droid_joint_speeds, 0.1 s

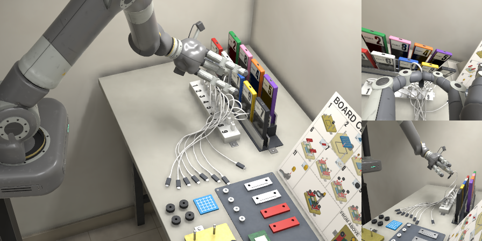R joints -13 40 37 120 71 -64 48, 620 355 205, 84 12 -53, 29 -92 26, 0, tips 0 -11 158, 30 127 154, 0 8 161, -30 126 155. Torso joints 844. Base. Camera 361 -1024 1251, 7 74 -67, 100 -9 1

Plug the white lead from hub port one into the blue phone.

[-0.11, 0.31, -0.06, -0.17, -0.44, -0.67, 0.86, 1.00, 0.000, 0.000, 0.000, 0.000, 0.000, 0.000, 0.000, 0.000, 0.000, 0.000, 0.000, 0.000, -0.018, 0.000, 0.000, 0.00]
